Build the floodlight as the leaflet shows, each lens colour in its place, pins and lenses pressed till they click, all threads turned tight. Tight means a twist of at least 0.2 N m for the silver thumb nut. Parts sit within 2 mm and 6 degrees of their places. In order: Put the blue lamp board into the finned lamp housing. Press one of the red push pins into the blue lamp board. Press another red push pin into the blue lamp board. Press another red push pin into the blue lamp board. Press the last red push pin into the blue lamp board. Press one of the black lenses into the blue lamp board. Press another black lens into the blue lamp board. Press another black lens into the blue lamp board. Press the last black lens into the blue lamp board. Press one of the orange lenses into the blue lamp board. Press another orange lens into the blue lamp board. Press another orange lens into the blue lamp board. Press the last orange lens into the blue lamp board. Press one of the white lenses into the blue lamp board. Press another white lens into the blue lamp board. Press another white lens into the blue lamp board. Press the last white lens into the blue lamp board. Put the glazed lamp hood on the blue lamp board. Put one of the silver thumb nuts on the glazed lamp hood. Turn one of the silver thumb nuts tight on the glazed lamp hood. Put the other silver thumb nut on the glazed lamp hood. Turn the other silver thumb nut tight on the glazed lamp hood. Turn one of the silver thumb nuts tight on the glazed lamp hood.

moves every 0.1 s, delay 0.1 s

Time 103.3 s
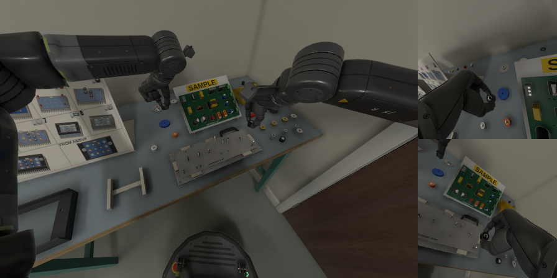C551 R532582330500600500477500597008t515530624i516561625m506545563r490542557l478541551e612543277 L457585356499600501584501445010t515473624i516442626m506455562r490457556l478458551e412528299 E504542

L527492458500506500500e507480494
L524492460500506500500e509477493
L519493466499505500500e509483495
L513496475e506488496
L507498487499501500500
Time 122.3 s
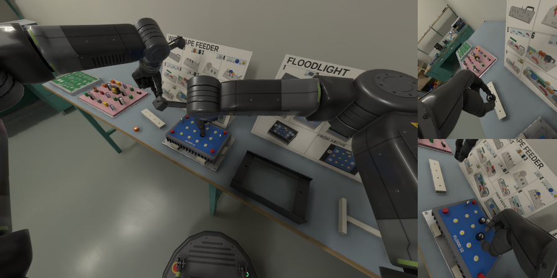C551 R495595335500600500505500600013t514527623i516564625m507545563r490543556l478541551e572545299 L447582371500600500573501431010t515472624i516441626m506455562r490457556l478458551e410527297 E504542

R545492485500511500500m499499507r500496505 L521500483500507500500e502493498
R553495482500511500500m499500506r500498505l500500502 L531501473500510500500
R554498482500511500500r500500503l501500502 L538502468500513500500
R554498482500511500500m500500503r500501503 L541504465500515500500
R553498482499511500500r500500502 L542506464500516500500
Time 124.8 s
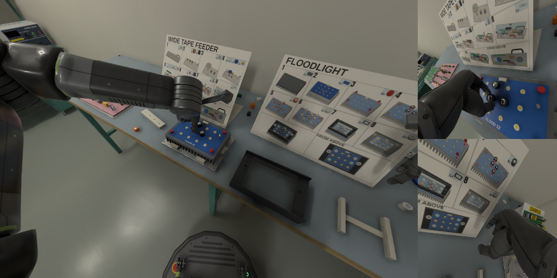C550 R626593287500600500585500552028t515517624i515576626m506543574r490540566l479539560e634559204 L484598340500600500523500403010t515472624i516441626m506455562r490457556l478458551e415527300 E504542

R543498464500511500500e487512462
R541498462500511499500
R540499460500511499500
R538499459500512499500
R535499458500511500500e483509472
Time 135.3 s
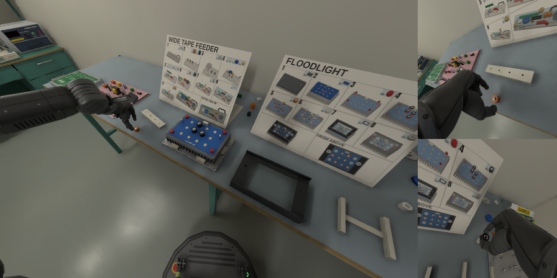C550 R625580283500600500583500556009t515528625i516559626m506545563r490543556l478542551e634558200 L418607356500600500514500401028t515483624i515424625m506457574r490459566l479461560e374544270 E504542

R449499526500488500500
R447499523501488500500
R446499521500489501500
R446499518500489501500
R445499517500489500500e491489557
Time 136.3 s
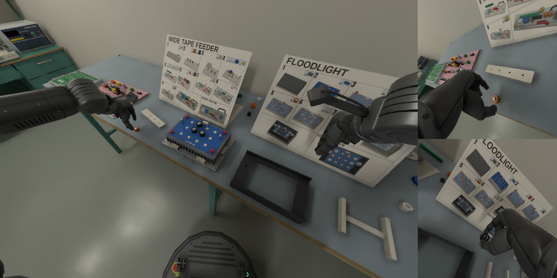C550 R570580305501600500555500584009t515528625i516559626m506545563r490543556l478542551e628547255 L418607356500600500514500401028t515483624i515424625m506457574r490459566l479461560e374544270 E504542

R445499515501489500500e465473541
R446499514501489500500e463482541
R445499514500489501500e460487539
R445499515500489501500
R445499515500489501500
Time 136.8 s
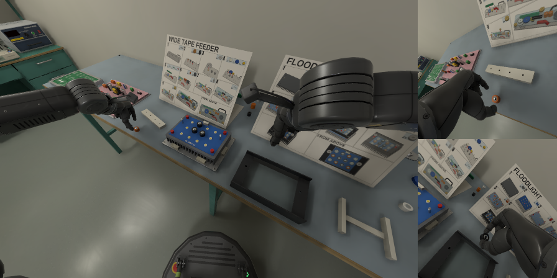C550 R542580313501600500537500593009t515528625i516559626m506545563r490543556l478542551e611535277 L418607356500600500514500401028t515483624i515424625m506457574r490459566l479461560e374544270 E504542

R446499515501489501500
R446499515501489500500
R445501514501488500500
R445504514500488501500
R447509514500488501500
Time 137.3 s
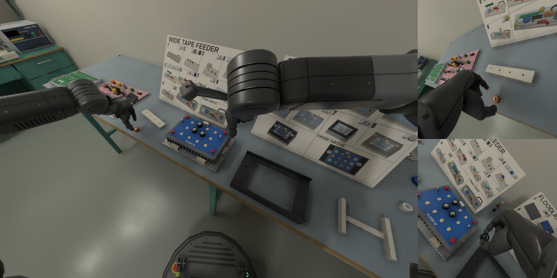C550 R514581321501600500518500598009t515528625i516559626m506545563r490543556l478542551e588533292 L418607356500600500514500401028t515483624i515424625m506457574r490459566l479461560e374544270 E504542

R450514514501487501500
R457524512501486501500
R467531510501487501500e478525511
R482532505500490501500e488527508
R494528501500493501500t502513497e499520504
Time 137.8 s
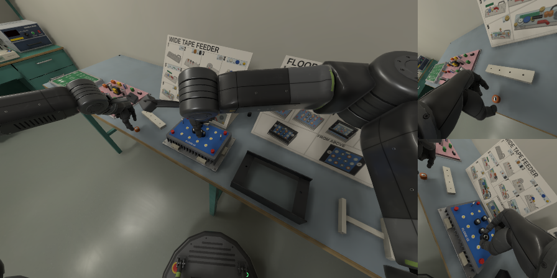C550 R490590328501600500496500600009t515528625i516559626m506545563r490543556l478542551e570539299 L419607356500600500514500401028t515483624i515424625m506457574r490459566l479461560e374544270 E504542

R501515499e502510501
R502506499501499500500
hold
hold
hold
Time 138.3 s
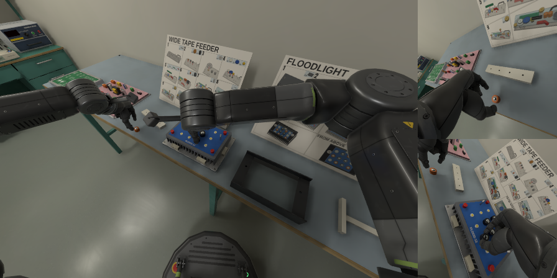C550 R487598329501600500489500599009t515528625i516559626m506545563r490543556l478542551e570545300 L419607356500600500514500401028t515483624i515424625m506457574r490459566l479461560e374544270 E504542

hold
hold
R503498498 L502497498
R503498497
L502497498
hold
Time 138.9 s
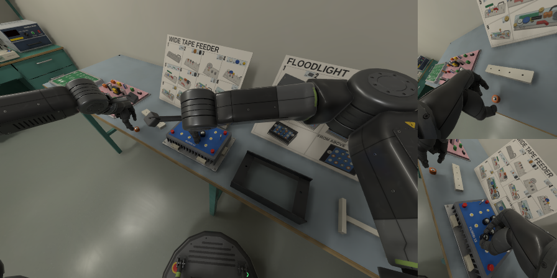C550 R488598328501600501489500599009t515528625i516559626m506545563r490543556l478542551e570545300 L419607356500600500514500401028t515483624i515424625m506457574r490459566l479461560e374543270 E504542

hold
R501500499
R502502500t503521493i504480492m500500501r500500501l500500501
R502505500t504532487i506470485
R502505500t504534485i506467482
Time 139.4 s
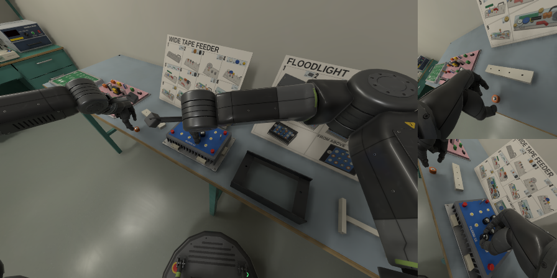C550 R488599328501600501489500599008t515529624i518558626m506545563r490543556l478542551e571545300 L419607356500600500514500401028t515483624i515424625m506457574r490459566l479461560e374543270 E504542

R501504499t505534485i505466482r500501499
R501505499m500500499
R501508499
R502510499
R502512499
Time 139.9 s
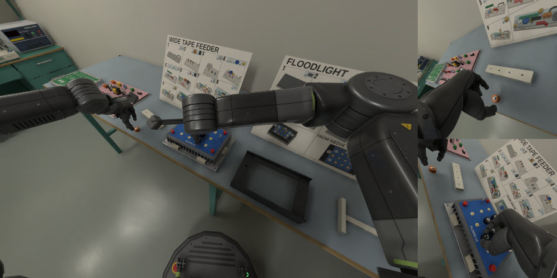C550 R488600329500600501489499599007t515530624i516558626m506545563r490543556l478542551e571546301 L419607356500600500514500401028t515483624i515424625m506457574r490459566l479461560e374544270 E504542

R501513499t504533486i507466482l501500499
hold
R501505498t502522490i505476486
R501502497t502518493i504481490
R501498497t501512496i503486494m500500501r500499501l500499501
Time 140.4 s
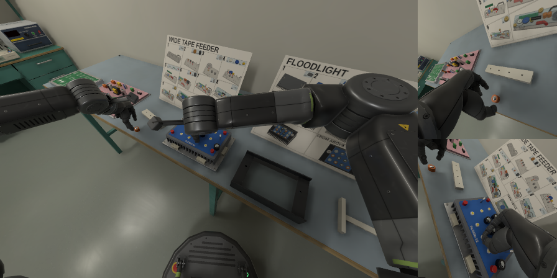C550 R488601329500600501490499599000t516539622i517548623m506545563r490543556l478542551e570547301 L419607356500600500514500401028t515483624i515424625m506457574r490459566l479461560e374544270 E504542

R501494497t501507498i502491496m500500502r500499502l500499502
Rt500502501i500500499m500499511r500497509l501497508
Rt500504500i500499499m500499509r500498507l501498506
R501498499t500501502i499502502m500500508r500499507l501499506
Rt500502501i500501502l500500503
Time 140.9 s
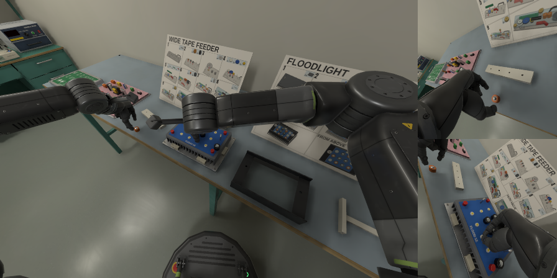C550 R488600328501600501489499599000t515539623i517551624m507543572r490540563l479539557e571546300 L419607356500600500514500401028t515483624i515424625m506457574r490459566l479461560e374543270 E504542

Rt500502501i500499501
R504493497500498500500t500494500i499509500 L501502499t500495500i500505500
R509483495500494500500t500487500i498516501 L501508499
R520479490500490501500t500483500i499519500 L501513499i500505500
R533484484500488501500t500483500i499517499 L501513499t500496500i500505500
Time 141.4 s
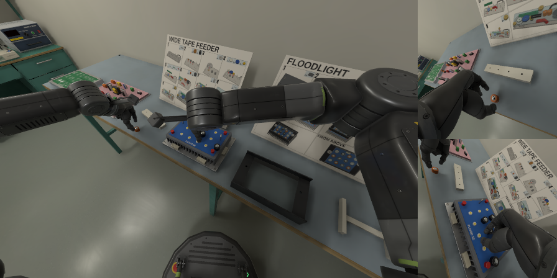C550 R491596327501600501484500599007t515531624i515563626m507544574r490540566l479539560e573544299 L419609356500600500514500401022t515479624i515428625m506457574r490459566l479461560e374544270 E504542

R539492481500489500500 L501511498i500505500
R534497483499491500500 L502507499t500496500i500505500
R523499488499494500500i500502500 L501504499t500496500i500505500
Lt500496500i500505500
Lt499496500i500505500
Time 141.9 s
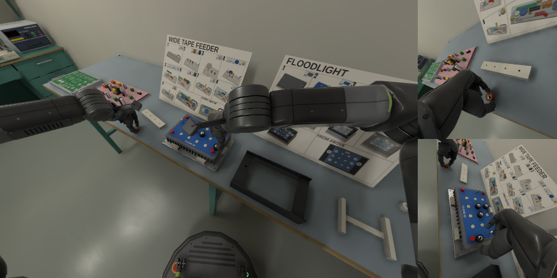C550 R505593320500600500469500595028t515517624i515576625m507544574r490540566l479539560e592544292 L419614356500600500514500401013t516474624i516435626m506457574r490459566l479461560e374546271 E504542

L500499499t499496500i500506500
Lt499498500i500504500
Lt501496499i501505498r500500499l500500499
L501498499t501492498i501508497m500500498r500500497l500500498
L501496499t502488497i502511496m500500497l501500497
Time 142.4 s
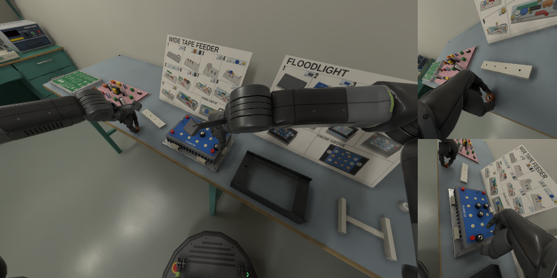C550 R505593320500600500469500595028t515517624i515576625m507544574r490540566l479539560e593544292 L419614355500600500514500401009t515472625i516439626m506457574r490459566l479461559e374546271 E504542

L501492499m500500497r500500497
R501499499 L501489499t501488497i502511497m500500497r500500497l501499497
L501484499m500500497r500500497
L501477499m500500497r500500497l500500498
L505469499500501500500m500500497r500500497l500500498
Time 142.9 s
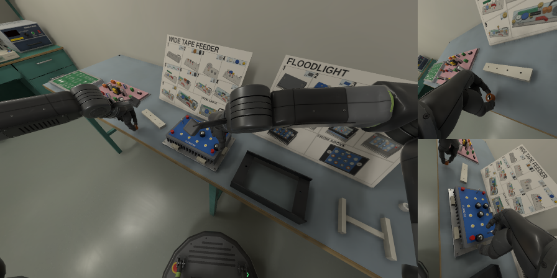C550 R505593320500600500469500595028t515517624i515576625m507544574r490540566l479539560e593544292 L419609355500600500514500401008t515471624i516440626m507456569r490460561l479460555e374545270 E504542

L514464497e504485501
L525462495m500500497r500499497l500499498
L534464493
L541470492500501500500t502488497i501511496m500500497l500499498
R501499499 L545475491m500499498r499499499
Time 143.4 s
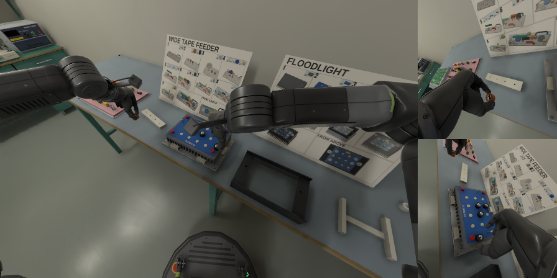C550 R505593320500600500469500595028t515517624i515576625m507544574r490540566l479539560e593544292 L430592354500600500513500401008t515471624i516440626m507456565r491459557l479460552e376538272 E504542

L545480491e521481519
L544483492e523480519
L538487492500501500500m500499499r500499499l500499499
L531490493
L520493496
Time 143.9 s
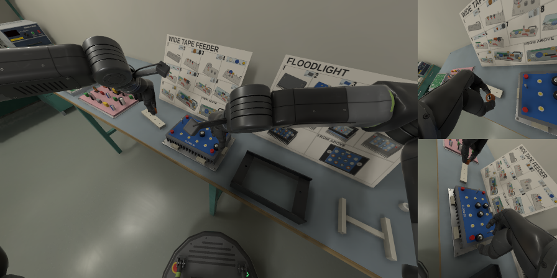C550 R505593320500600500469500595028t515517624i515576625m507544574r490540566l479539560e593544292 L450583350500600500512500401009t516471624i516440625m507455563r490458556l478459551e386529280 E504542

hold
hold
L500499499
hold
R501500499t500504500i500498500
R501505499t500506500i500495500
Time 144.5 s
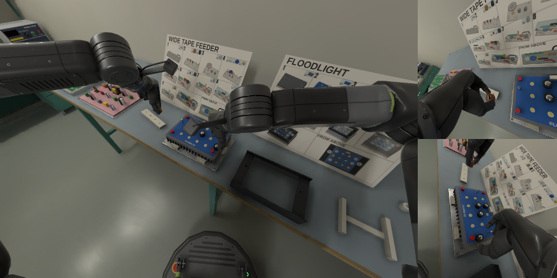C550 R505593320500600500469500595028t515517624i515576625m507544574r490540566l479539560e593544292 L454582349500600500512500401009t516471624i516440625m507454563r490457556l478458550e389528283 E504542

R502511499
R502513499t500505500i500495500
R501512499t500504500i500496500
R500509499t500504500i500496500
R500507499t500504500i500495500
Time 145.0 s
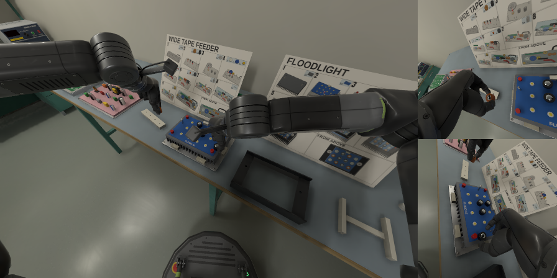C550 R506598320500600500469500595018t515524624i515570625m507544574r490540566l479539560e593546292 L454582349500600500512500401009t516471624i516440625m507454563r490457556l478458550e389528283 E504542

Rt500504500
Rt500505500i500495500
R501499499t500504500i500495500
Rt500504500i500495500
Rt500503499i500497499
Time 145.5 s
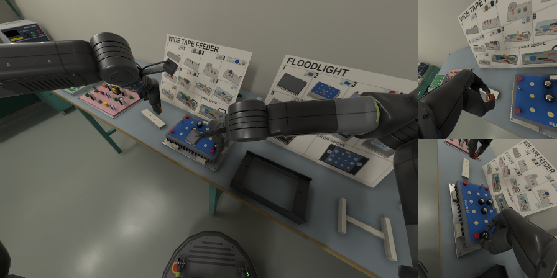C550 R505600320500600500469500595009t515530625i515564626m507544574r490540566l479539560e593548292 L454582349500600500512500401009t516471624i516440625m507454563r490457556l478458550e389528283 E504542

Rt500507498i501494498m500500498r500500498l500500498
R501497499t501511496i502490496m500500497r500500497l501500497
R501494499t501511497i502490497
R501490499t501512497i501489497m500500497r500500497l501501497
R500488499i501489497m500500497r500500497
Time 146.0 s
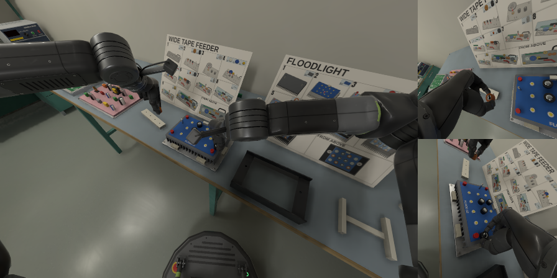C550 R506599320500600500469500595007t515531624i516563625m507544572r490540563l479539557e593547292 L454582349500600500512500401009t516471624i516440625m507454563r490457556l478458550e389528283 E504542

R495486501m500500497l500500498
R489485504500502500500m500500497r500500497l500500498
R479487509500503500500
R470493513500503500500m500500497r500501497l500501498
R466500514500503500500
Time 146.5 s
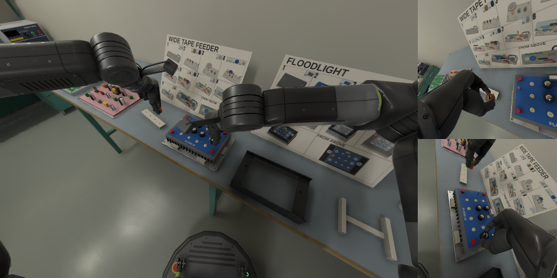C550 R501593322500600500471500596007t515531624i515563625m507544567r491540559l479540554e588544294 L454582349500600500512500401009t516471624i516440625m507454563r490457556l478458550e389528283 E504542

R470506513500503500500m500500497l500501498
R479511508501503500500m500500497r499501498
R490513504
R498509500501501501500
hold
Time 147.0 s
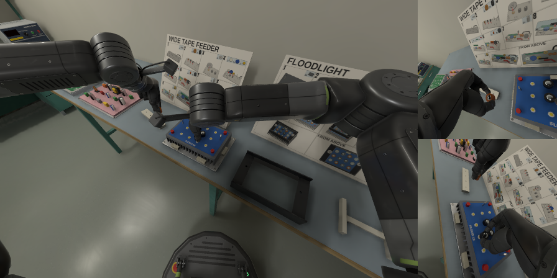C551 R488597328501600500476500597007t515532624i515563625m507544563r490542556l478541551e574545299 L454583349500600500512500401009t516471624i516440625m507454563r490457556l478458550e389528283 E504542

hold
R500499499500500500500
Lt500487497
hold
hold
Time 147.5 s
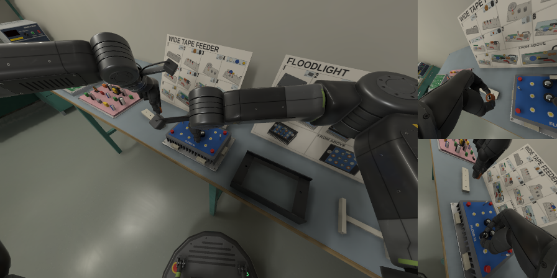C550 R488598328500600500476500597007t515532624i515563625m507544563r490542556l478541551e574546299 L454582349500600500512500401009t516471624i516440625m507454563r490457556l478458550e389528283 E504542

R502502498t502514496i502486496r500501500l500501500
R502504498t503525491i504476491m500500501r500501501
R501505498t504532486i506469486
R501504499i506469485m500501500r500501500
R501505499t504533485i506468485
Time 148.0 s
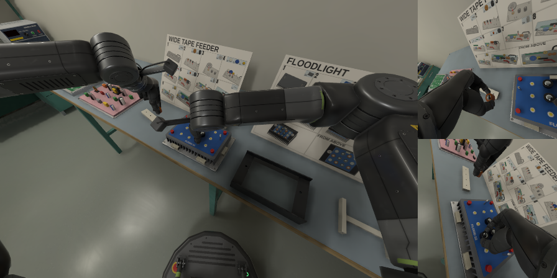C550 R488599328500600500476500597006t515532624i515562625m507544563r490543557l478542551e574547299 L454582349500600500512500401009t515471624i515439625m507454563r490457556l478458550e389528283 E504542

R501506499
R501509499r500500499
R501511499
R501511499
hold
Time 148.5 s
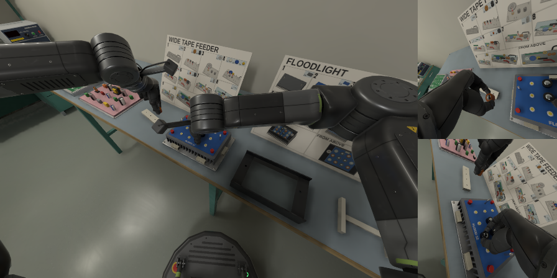C550 R488601328499600501476499597006t514533624i516562625m507545563r490543556l478542551e574548300 L454582350500600500512500401009t515471624i515439625m507454563r490457556l478458550e389528283 E504542

R501507500
R501503500
R501499499
R501496499
hold
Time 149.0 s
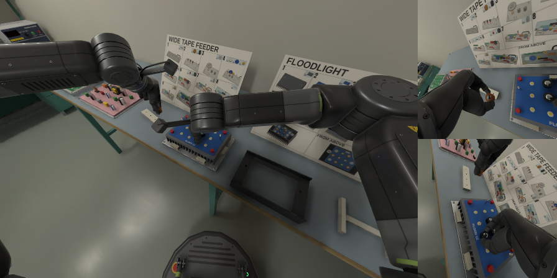C550 R488600328500600500476500597006t514533624i516562625m507545563r490543556l478542551e574547300 L454583349500600500512500401009t515471624i515439625m507454563r490457556l478458550e389528283 E504542

hold
hold
R501497499 L501498498t502488497i502511497
hold
Rt502517494i502483494
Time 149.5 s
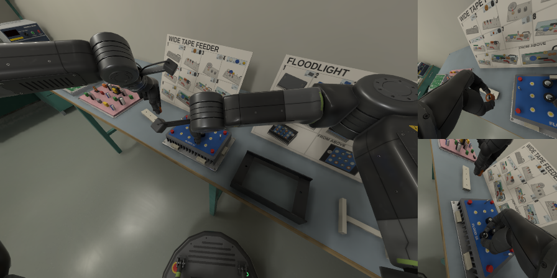C551 R488600328500600500476500597006t514533624i516562625m507545563r490543556l478542551e574547299 L454582349500600500512500401009t515471624i515439625m507454563r490457556l478458550e389528282 E504542

R501498499t500501500i500499500
Rt500499500i500501500
R501497499t500499500i500501500
R501494499t500499500i500502500
R501490499t500498500i500502500
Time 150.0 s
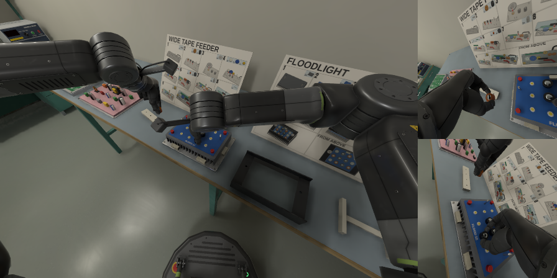C550 R488599328500600500476500597010t514530624i516565626m507545563r490543556l478542551e574547299 L454582349500600500512500401009t515470624i516439626m507454563r490457556l478458550e389528282 E504542

R503484499500501500500t501491500i500508500m500499504r500498503l501498502
R507478498500504500500t501487500i500512500m500499506r500497504l500499503
R518476496500506500500t501490500i500509500m499500506r500498506l501498505 L507500498
R534478493500508500500i499504500m499500506l500500504 L518501496
R548484491500509500500m500499505l500500502 L532505493e521492515
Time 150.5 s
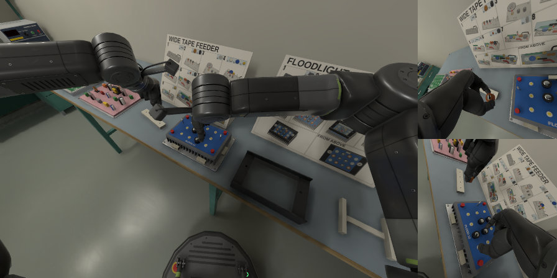C550 R493590327500600500482500598027t515518625i516576626m506544569r490540561l478540555e576542298 L456583349500600500512500401009t515470624i516439626m507454563r490457556l478458550e390528283 E504542

R555489489500510500500m500499504r500500502l500500502 L543509492
R556493489500509500500r500500502 L546516491500501500500
R555496490499509499500r500500502 L541523492
R555498490499509499500r500500502l500500501 L529527494
R555499489500509500500r500500502 L515526496e514508512
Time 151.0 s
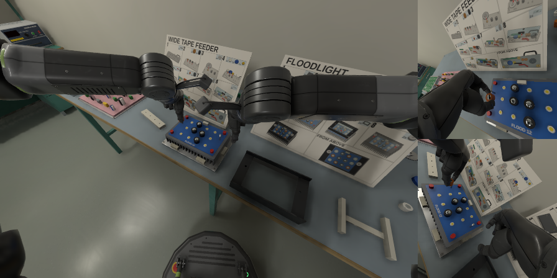C550 R520586322500600500498500600028t515517625i515576626m506543574r490540564l478540558e597540288 L475591345500600500511500401009t515470624i516439626m507454563r490457556l478458550e403526293 E504542

R554499489500508500500 L504519497
R554498489500508499500l501500501 L500509498
R554498489500508499500e537503458
R554499488500508500500l501499501
R555499487500509500500 L500498500
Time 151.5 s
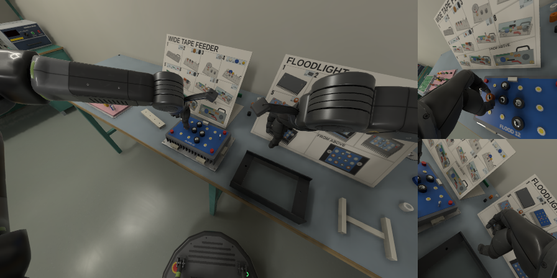C550 R548586317500600500513500599028t515517625i515576626m506543574r490540566l479540559e618543270 L477598345500600500511500401009t515470624i516439626m507454563r490457556l478458550e406529296 E504542

R554500487499509500500
R553499487499508499500
R553499485500508499500
R553499483500508499500
R552499482500508500500
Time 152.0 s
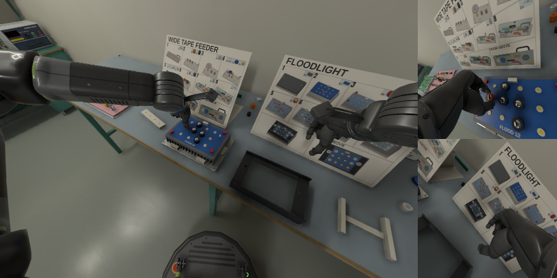C550 R576586310500600500528500596028t515517625i515576626m506543574r490540566l479539560e633549243 L477598345500600500511500401009t515470624i516439626m507454563r490457556l478458550e406529297 E504542

R551499482500509500500
R552498480500509500500
R551498479500508499500
R551499478500508499500
R549499478500509499500e496513457
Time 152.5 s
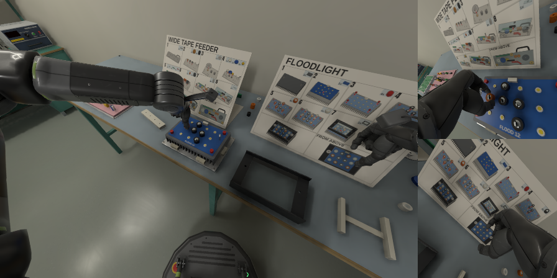C550 R603586300500600500542500591028t515517625i515576626m506543574r490540566l479539560e636556216 L477598345500600500511500401009t515470624i516439626m507454563r490457556l478458550e406529297 E504542

R550498476500509500500e493515460
R549498476500508500500e491515464
R549499476500508500500e490511467
R548500476500509499500e490508471
R549500475500509499500e490508474
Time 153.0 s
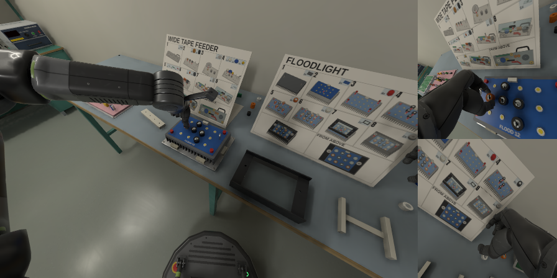C550 R629586288499600500555500584028t515517625i515576626m506543574r490540566l479539560e632562196 L477597345500600500511500401009t515470624i516439626m507454563r490457556l478458550e406529297 E504542

R550501475500509499500e490508477
R550504476500509500500e491506481
R548509477500510500500e492504484
R546514478500511499500e493504487
R540523480500511499500e493504487
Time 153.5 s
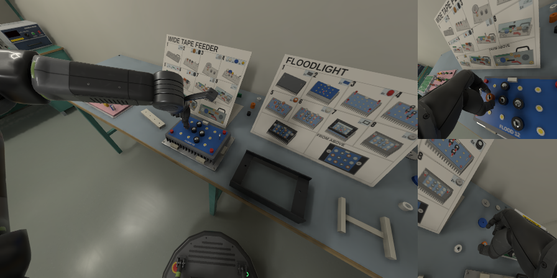C550 R654589276499600500568500573028t515517625i515576626m506543574r490540566l479539560e627566185 L477598345500600500511500401009t515470624i516439626m507454563r490457556l478458550e406529297 E504542

R531533484500510499500e494503490
R519536490500509499500e495502491 Lt502488496
R508532495500506499500e497503496
R501520499500504500500 Lt502490497i501510497r500499500
Lt501495499i500507498l500500501
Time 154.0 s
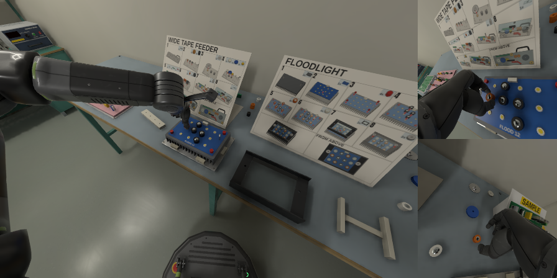C550 R666606270500600500578500563028t515517625i515576626m506543574r490540566l479539560e624568180 L477598345500600500511500401008t516470624i516439626m507454563r490457556l478458550e406529297 E504542

Lt500496499i500506498m500501502r500500501l500500502
Lm500501503r500501502l501501502
Lr500501502l501501502
R499499500 Li501505499m500500502r500501502
hold
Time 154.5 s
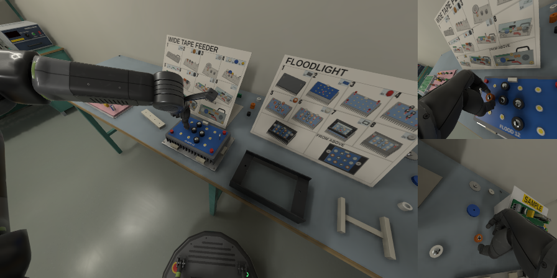C550 R666607270500600500579500562028t515517625i515576626m506543574r490540566l479539560e624568180 L477598345500600500511500401009t516471624i515439626m507456565r490458558l479459553e406529297 E504542

L498500500
L497501500
hold
L498500500
hold
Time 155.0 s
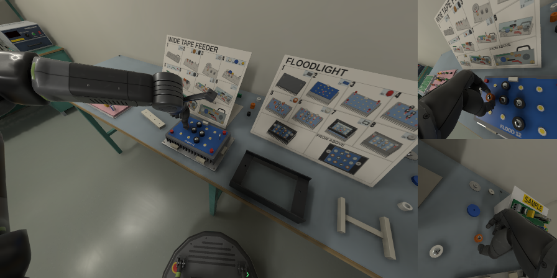C550 R666607270500600500579500562028t515517625i515576626m506543574r490540566l479539560e624568180 L477598345500600500511500401009t516471624i516438626m507455566r490458559l479459553e406529297 E504542

hold
L500501501
L500504502t499491498i501510497m500501501l500500501
L499505501t500485496i502515495m499500500r500500499l501500500
L499505500t501484495i503516494m500500498r500499498l500499499
L499505500i503517494l500499498
L499506500m500499498r499499498
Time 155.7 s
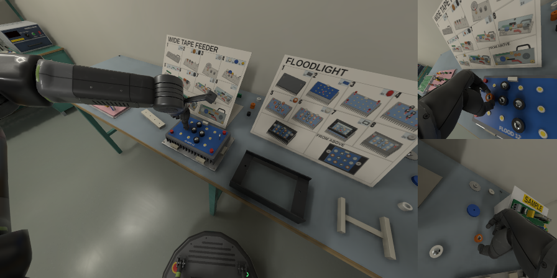C550 R666607270500600500579500562028t515517625i515576626m506543574r490540566l479539560e624568180 L477600346500600500511500401008t515470624i516439626m506456566r490458558l479459553e406530297 E504542

L499508500t501482495i502517494m500499498l500500499
L499510500t502479493i503520492
L498510500t503476492i504523491
Lt504473490i505526489
L498506500t504470488i505529487
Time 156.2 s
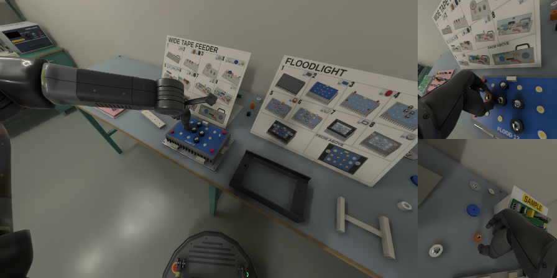C550 R666607271500600500579500562028t515517625i515576626m506543574r490540566l479539560e624568180 L477601347501600501511501401008t515470624i516440625m507455563r490457556l478459551e406531299 E504542

L498502500t504467486i506531485
L498498500i506531484
L498495500
Lt504467486
L499496500t504470488i505528487r500499499
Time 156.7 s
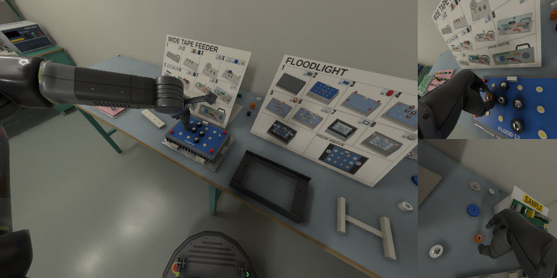C550 R666607270500600500579500562028t515517625i515576626m506543574r490540566l479539560e624568180 L477600346500600500511500401007t515470624i516441625m507455563r490457556l478459551e406531297 E504542

Lt505467485i506531484
Lt504467485
hold
R498502499t500505500i500493500 Lt502482495i503517494
R497507499 L499497500t500501500i501500500
R497512498t500505500i500493500 Li500499500
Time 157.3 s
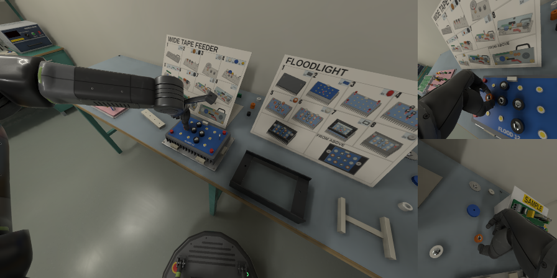C550 R666607270500600500579500562026t515518625i515575626m506543574r490540566l479539560e624568180 L477600346500600500511500401008t516470624i516440625m507455563r490457556l478459551e406531297 E504542

R498513499t500505500i500493500 L499496499t500501500i500499500
R499511499t500504500i500493500 L499494499t500501500i499498500
R499508500t500505500i501492500 L499491499t500502500i499498500
R499505500t500505500i501492500 L497486502t500507500i499491500m500502503r500502503l500501502e499491496
Rt500505500i501493500e499505499 L495480507t500511500i500486500m500501503r500501503l501503503
